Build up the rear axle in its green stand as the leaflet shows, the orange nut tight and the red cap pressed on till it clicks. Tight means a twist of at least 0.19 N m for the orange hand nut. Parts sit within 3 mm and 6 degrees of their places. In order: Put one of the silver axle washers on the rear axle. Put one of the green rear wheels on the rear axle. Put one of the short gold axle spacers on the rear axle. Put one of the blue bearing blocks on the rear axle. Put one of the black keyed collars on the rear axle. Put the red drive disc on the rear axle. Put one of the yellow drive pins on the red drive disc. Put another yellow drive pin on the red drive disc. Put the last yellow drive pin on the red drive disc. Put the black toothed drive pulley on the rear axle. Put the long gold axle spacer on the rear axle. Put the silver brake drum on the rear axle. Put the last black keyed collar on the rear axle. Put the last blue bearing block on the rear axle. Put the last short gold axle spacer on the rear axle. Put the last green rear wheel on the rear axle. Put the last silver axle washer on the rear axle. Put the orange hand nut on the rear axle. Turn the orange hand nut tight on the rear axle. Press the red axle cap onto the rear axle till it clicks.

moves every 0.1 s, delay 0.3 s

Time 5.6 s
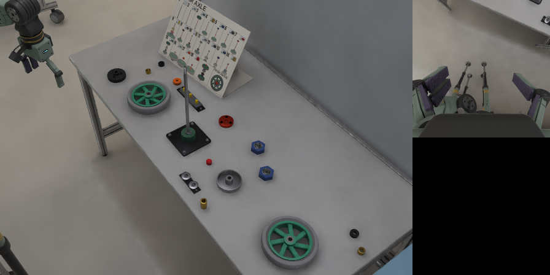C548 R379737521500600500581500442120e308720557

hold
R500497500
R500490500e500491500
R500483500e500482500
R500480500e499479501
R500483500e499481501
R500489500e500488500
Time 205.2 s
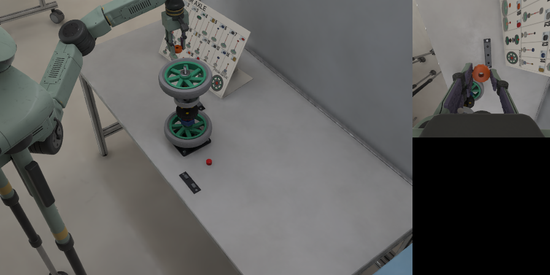C548 R475763598500600501586499552035e395731565

R508469458499483500500
R508474455499484500500
R508481452499484500500
R509486451499484500500
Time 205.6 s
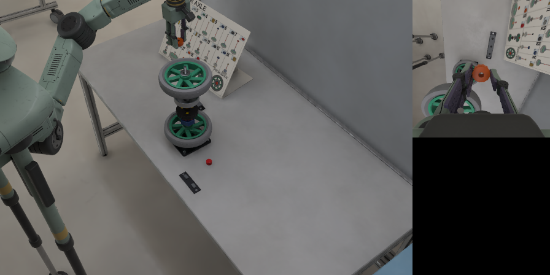C548 R477746584500600501571499571035e398721561

R509491450499484500500
R509496452500486500500e509494494
R507501461500489500500e509499497
R505505472499492500500
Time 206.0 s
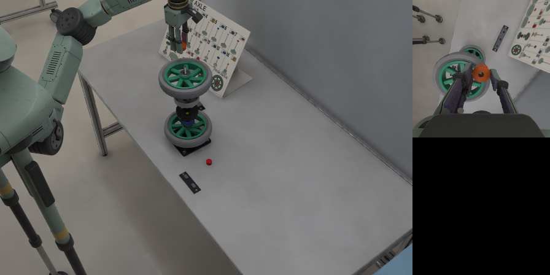C548 R481737563500600500551500586035e400715557

R502505486
R501502496499499500500
hold
hold
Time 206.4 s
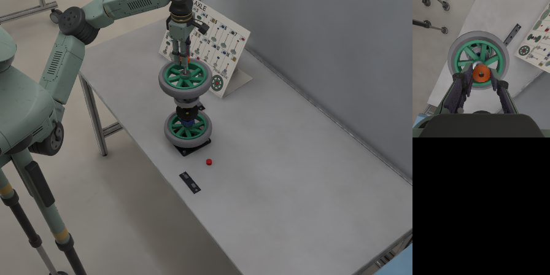C548 R484737546500600501536499593035e402713555

R500506500
R501511500
R501513501
R500512501
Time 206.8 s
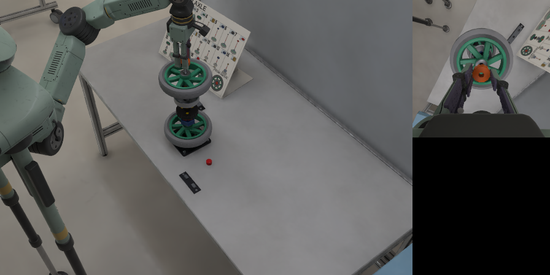C548 R484737545500600500535500594035e403713555

R500512500
R500511500
hold
hold
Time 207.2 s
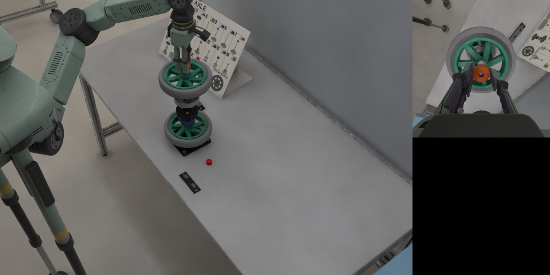C548 R485742545500600500535500594035e402716557

R500501500
hold
R500501501500504500500
R500501501500522500500
R500501500500541500500
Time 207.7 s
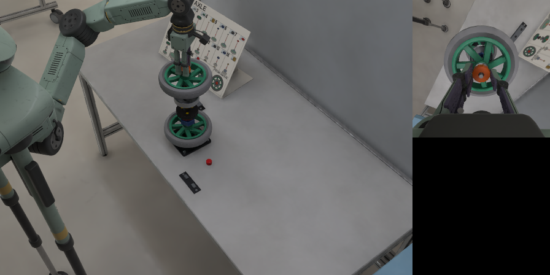C548 R485745545500600500535500594035e401717558

R500501500500550500500
R501501500500553500500
R501501500500554500500e502502500
R500501500500553500500
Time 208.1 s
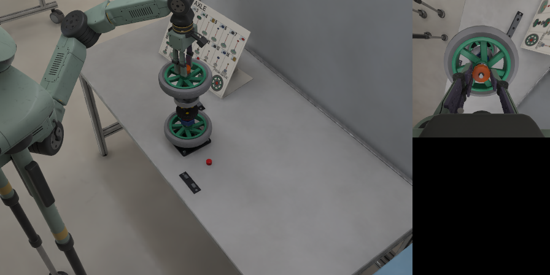C548 R485745545500600500569500572035e403721559

R500501500500552500500e497497499
R500501500500553500500
R500501501500553500500e501503501
R500501500501553500500e498499500
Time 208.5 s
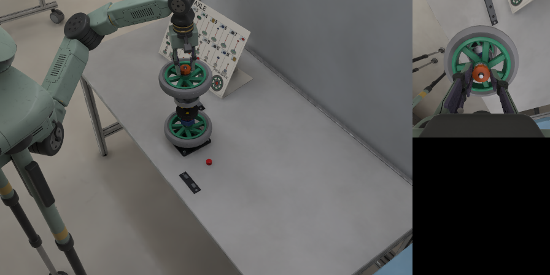C548 R485745545500600500599500511035e404722559

R500501500500552500500
R500501500500552500500e499500500
R501501501500554500500e498498499
R500501500500549500500
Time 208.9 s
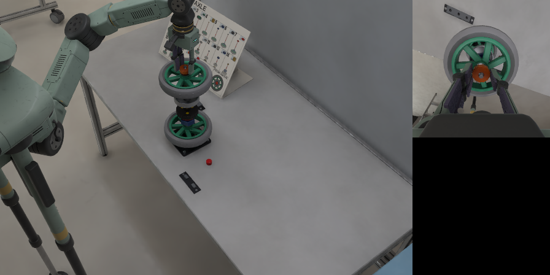C548 R485745545500600500571500430035e404722559

R500501500500531500500
hold
hold
hold
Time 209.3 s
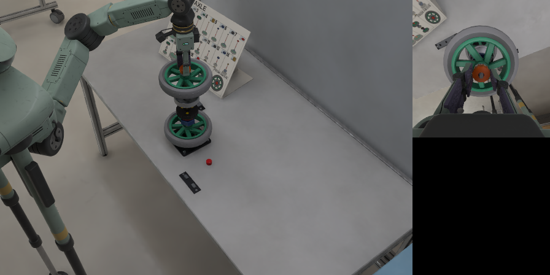C548 R485745545500600500506500400035e405723559

R500501500500500500510
hold
hold
hold
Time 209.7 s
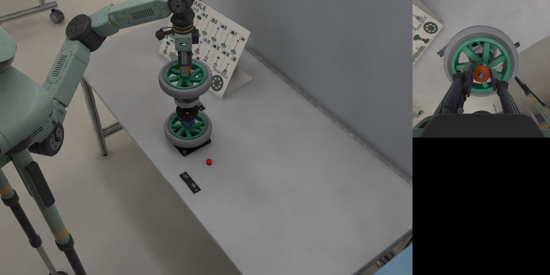C548 R485745545500600500502500400035e405723560

hold
hold
R500500500500488500500
R500500500500466500500
R500500500500450500500
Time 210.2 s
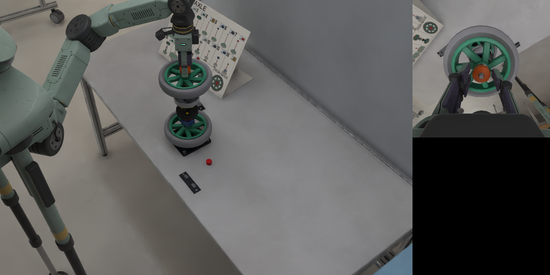C548 R485745545500600500502500400046e405723560

R500500501500446500500
R500500500500447500500
R500499500500447500500e492482493
R500500500500445500500
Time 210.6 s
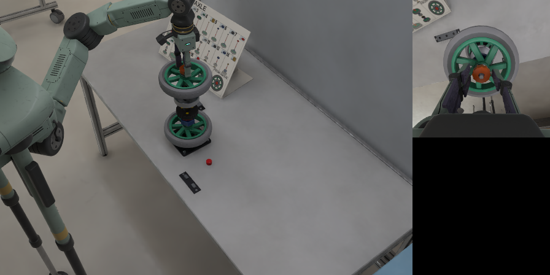C548 R485745545500600500553500415046e402719558

R500500500500444500500e496492497
R500500500500446500500e498498499
R500500500500446500500e500502501
R500500500500445500500
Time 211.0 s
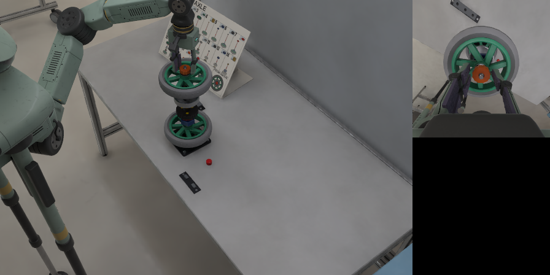C548 R485745545500600500596500471046e400713556

R500500500500445500500e500500500
R500499500500445500500e500500500
R500500500500447500500e500502501
R500500500500445500500e499499500
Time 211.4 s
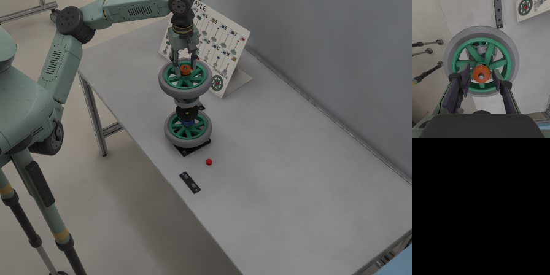C548 R485745545500600500581500559046e400713556

R500500500500446500500e500501501
R500500500500446500500e499499499
R500500500500446500500e500501500
R500500500500445500500e500498499
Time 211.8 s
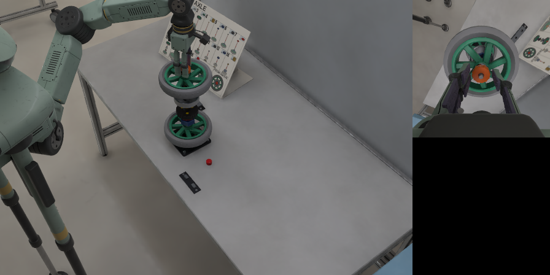C548 R485745545500600500523500597046e399713556

R500500500500445500500e501501501
R500500500500445500500e500499500
R500500500500445500500e501501500
R499500500500445500500e499498499
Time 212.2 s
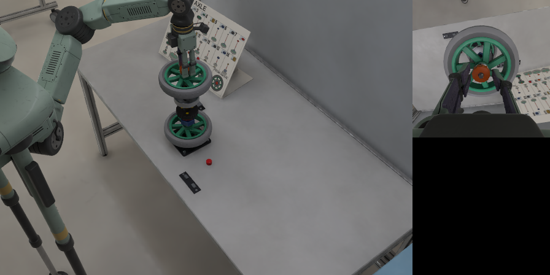C548 R485745545500600500437500578046e399713556

R500500500500446500500e500501500
R500500500500445500500e501500500
R500500500499444500500e502503502
R500500500500446500500
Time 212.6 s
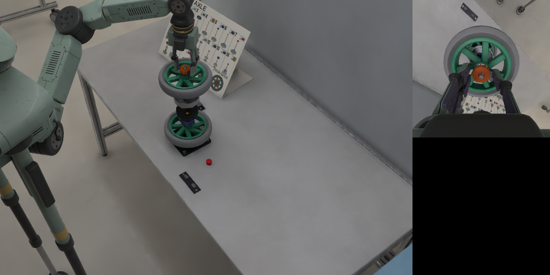C548 R485745545500600500401500517046e399713556

R500500500500446500500e497489494
R500500500500458500500
R500500501499478500500
hold
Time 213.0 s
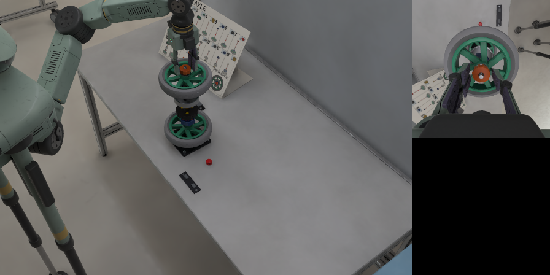C548 R485745545500600500420500440046e399712555

R500500500500500500500
hold
R500500500500500500482
R500500500500500500500
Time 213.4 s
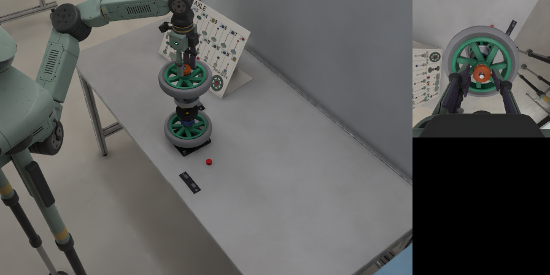C548 R485745546500600500450500414046e398709554

hold
hold
hold
hold
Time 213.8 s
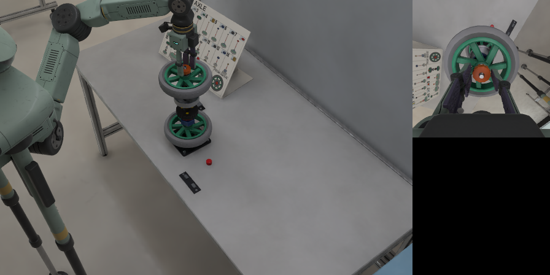C548 R485745545500600500449500414038e398709554

hold
hold
R500500500500512500500
R500500500500534500500
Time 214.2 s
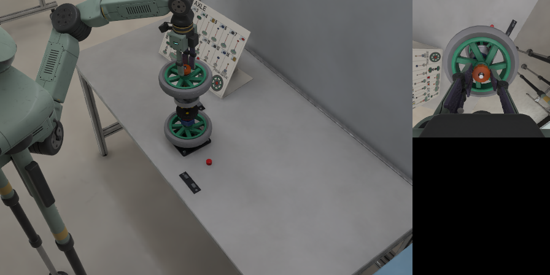C548 R484745545500600500449500414036e398709554

R500500500500549500500
R500500500500554500500
R500500500500554500500
R500500500500555500500e508517507
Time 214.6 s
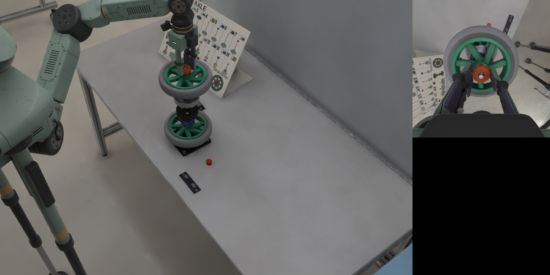C548 R485745545500600500424500435036e399713556

R500500500500554500500
R500500500500555500500
R500500500500553500500e503505502
R500500500500553500500
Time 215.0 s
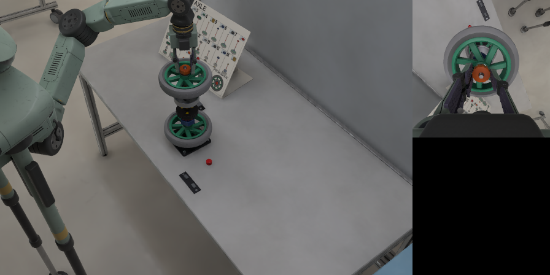C548 R485745545500600500401500510036e402720559

R500500500501554500500e500501500
R500500500501554500500e497498499
R500500500500554500500
R500500500500554500500e500500500
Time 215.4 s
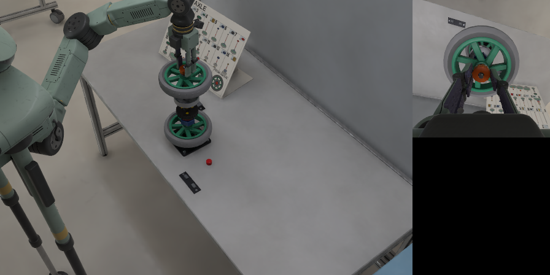C548 R485745545500600500439500579036e404722559

R500500500501553500500e499498499
R499500500500554500500e499499500
R500500500500555500500e499499500
R500500500500555500500
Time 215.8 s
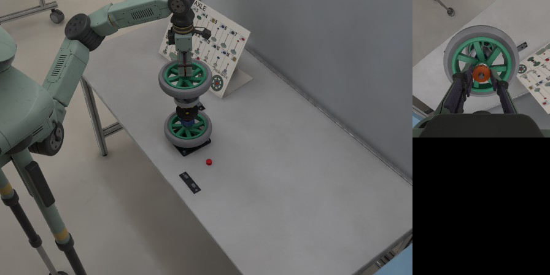C548 R485745545500600500505500600036e404722559

R500500500500554500500e499498499
R500500500500554500500
R500500501500554500500e498497499
R500500500500554500500
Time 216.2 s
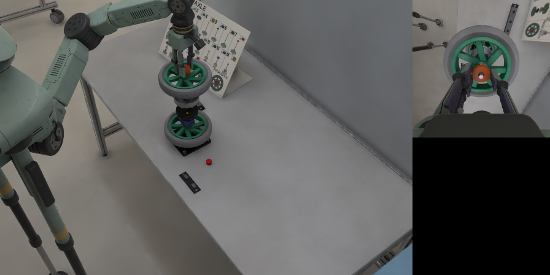C548 R485745545500600500582500557036e404722559

R500501500500554500500e499500500
R500501500500554500500e498497499
R500500501500554500500
R500500500500554500500e500500500
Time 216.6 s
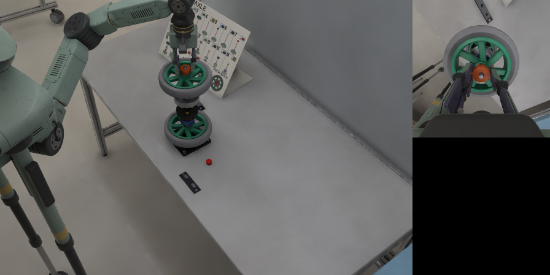C548 R484745545500600500598500480036e404722559

R500501500500554500500e500499500
R500501500500554500500
R500500500500542500500
R500500500500521500500
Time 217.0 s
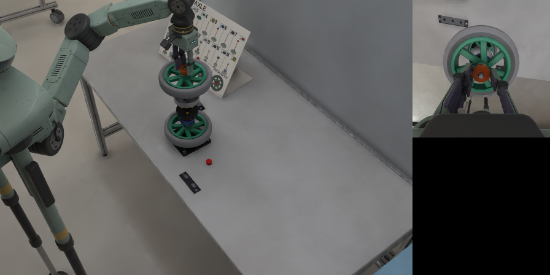C548 R485745545500600500553500415036e403722559

hold
hold
R500500500500500500500
R500500500500500500510
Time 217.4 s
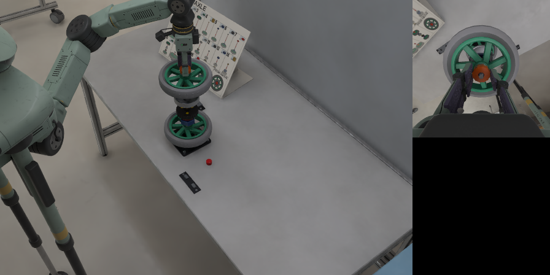C548 R484745545500600500508500400036e405724560

hold
hold
hold
R500500500500488500500
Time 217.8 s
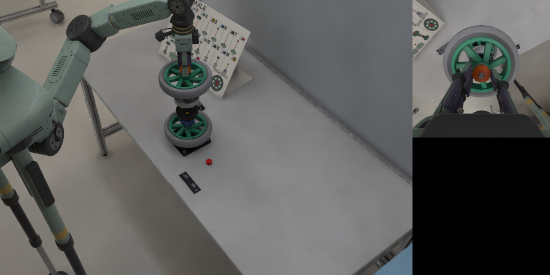C548 R484745545500600500508500400040e405724560

R500500500500467500500
R500500500500452500500
R500500500500446500500
R500500500500446500500
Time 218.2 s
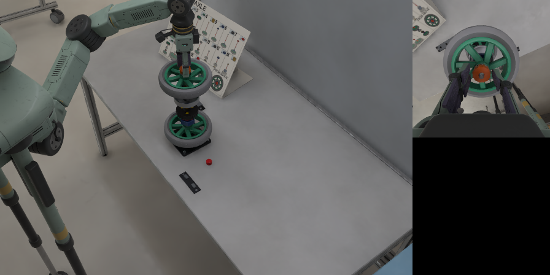C548 R484745545500600500529500404046e404723560

R500500500500446500500
R500500500500446499500e492483493
R500500501500446499500
R500500500500447500500e498495498
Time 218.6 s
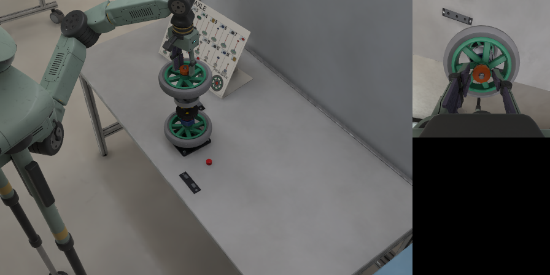C548 R484746545499600500589501455046e401717558

R500500500499447500500
R500500500499447500500e500502501
R500499500500446500500e500501500
R500500500500446500500e501503501
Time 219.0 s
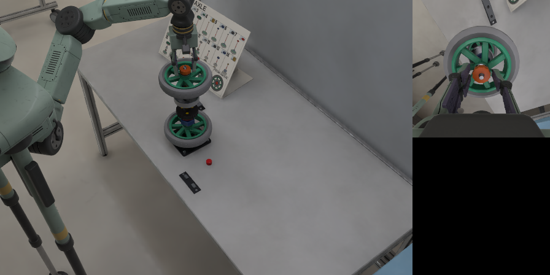C548 R485746545500600500597500524046e400713556

R500500500500446500500e499499499
R500500500500446500500e500501501
R500500500500446500500e500499500
R500500500500446500500e501501501
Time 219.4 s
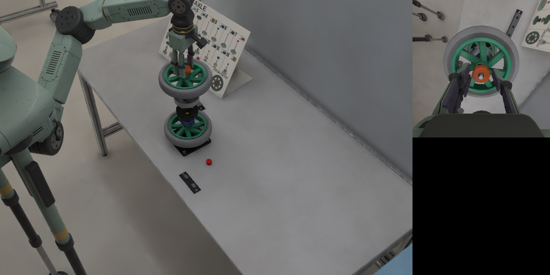C548 R485746545500600500541500591046e399713556

R500500500500445500500e500499499
R500500500500447500500e501501500
R500500500500447500500e500499499
R500500500500445500500e501501501
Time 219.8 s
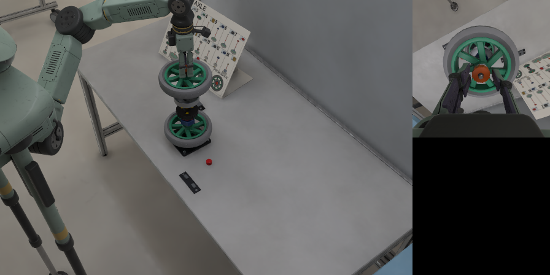C548 R485745545500600500461500592046e399713556

R500500500500445500500e500499500
R500500500500446500500e501501501
R500500500500447500500
R500500500499447500500e500501500
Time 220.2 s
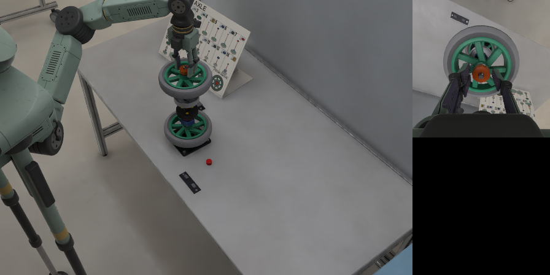C548 R485745545500600500407500536046e399713556

R499500500500447500500
R500501501500446500500e500501500
R500499500500447500500e500500500
R500500500499458500500
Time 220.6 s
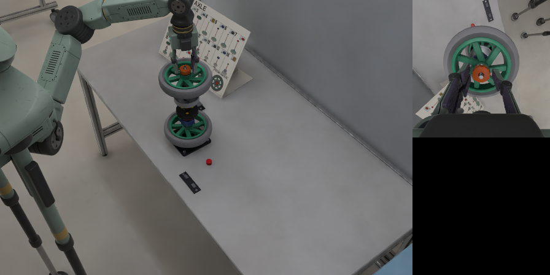C548 R484746545500600500410500457046e399712555

R500500500500479500500
hold
hold
hold
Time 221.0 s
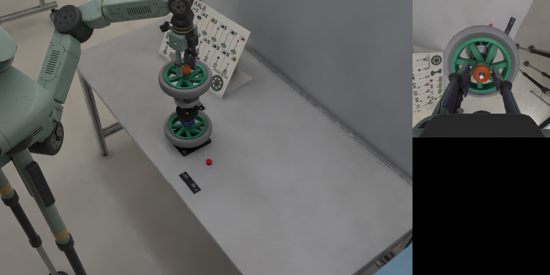C548 R484746545500600500448500415046e399711555

R500500500500501500482
hold
hold
hold
hold
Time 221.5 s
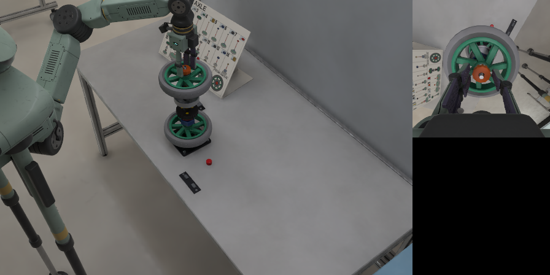C548 R484746545500600500448500415045e399711555

hold
hold
hold
R500500500500512500500
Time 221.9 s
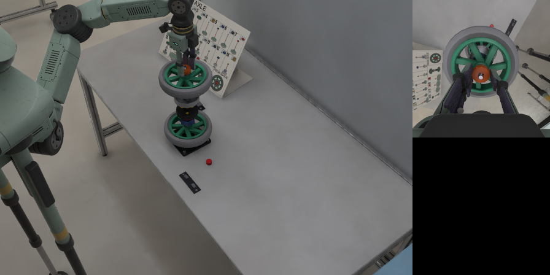C548 R485746545500600500447500415035e399711555

R500500500500533500504
R500500500500549500500
R500500500500553500500
R500500500500554500500e509517507
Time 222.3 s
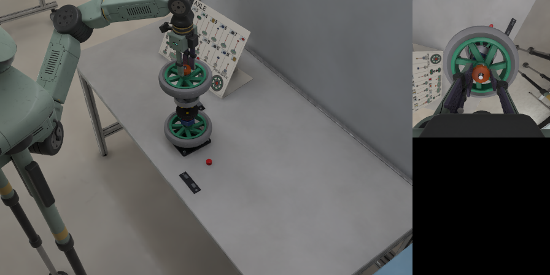C548 R484746545500600500442500419035e399712555

R500500500500554500500
R500500500500554500500
R500500500500554500500e504509503
R500500500500555500500e502503501
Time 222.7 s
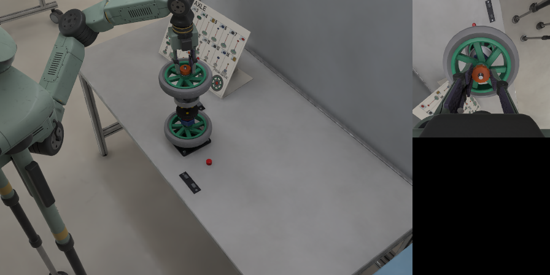C548 R485746545500600500400500491035e402720559

R500500500501554500500
R500500500501554500500e499497499
R500500500500554500500
R500500500500553500500e499497499
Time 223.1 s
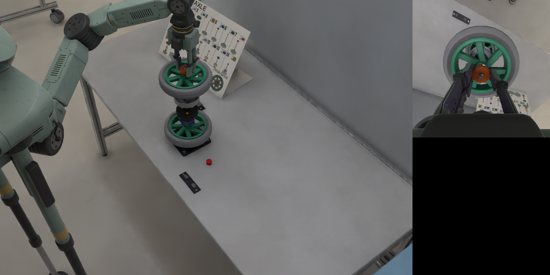C548 R484746545500600500419500559035e403722560

R500500500500554500500e500497499
R500500500500555500500e500499499
R500500500500554500500e500499499
R500500500500554500500
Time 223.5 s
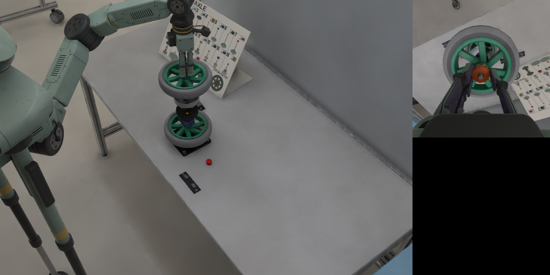C548 R485746545500600500486500599035e403722559

R500500500501553500500e499498500
R500500500501554500500
R500500500500555500500e498497499
R500500500500555500500e499498499
